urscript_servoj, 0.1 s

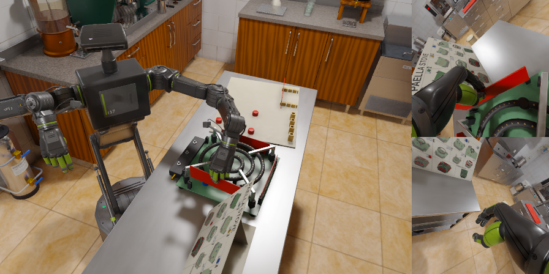R joints 129 67 -96 116 88 -85 49, 441 -283 1167, 0 0 -100, 100 0 0, 24, tips 15 28 125, 23 66 125, 6 66 125, -10 40 66, -22 39 59. L joints 91 34 -73 57 99 -73 -32, 638 199 1050, 0 1 -100, -59 81 1, 0, tips 15 -40 124, 22 -52 125, 6 -53 125, -10 -43 56, -22 -42 51. Torso joints 410. Base. Camera 1311 -244 1948, -66 38 -65, 48 88 3
servoj([2.2492, 1.1671, -1.6805, 2.0171, 1.5444, -1.4919, 0.8508]) # right
rq_move(192) # right
set_thumb([0.015, 0.028, 0.125]) # right
set_index([0.023, 0.066, 0.125]) # right
set_middle([0.006, 0.066, 0.125]) # right
set_ring([-0.010, 0.040, 0.066]) # right
set_little([-0.022, 0.039, 0.059]) # right
servoj([1.5806, 0.5894, -1.2760, 0.9983, 1.7330, -1.2738, -0.5581]) # left
rq_move(255) # left
set_thumb([0.015, -0.040, 0.124]) # left
set_index([0.022, -0.052, 0.125]) # left
set_middle([0.006, -0.053, 0.125]) # left
set_ring([-0.010, -0.043, 0.056]) # left
set_little([-0.022, -0.042, 0.051]) # left
set_torso([0.410])
set_base([0.000, 0.000, 0.0000])

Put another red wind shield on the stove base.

rq_move(191) # right
set_thumb([0.014, 0.027, 0.125]) # right
set_little([-0.021, 0.039, 0.059]) # right
servoj([1.5680, 0.5974, -1.2745, 1.0150, 1.7269, -1.2599, -0.5549]) # left
set_thumb([0.019, -0.059, 0.117]) # left
set_index([0.020, -0.040, 0.120]) # left
set_middle([0.006, -0.045, 0.121]) # left
set_base([0.000, 0.000, -0.0002])
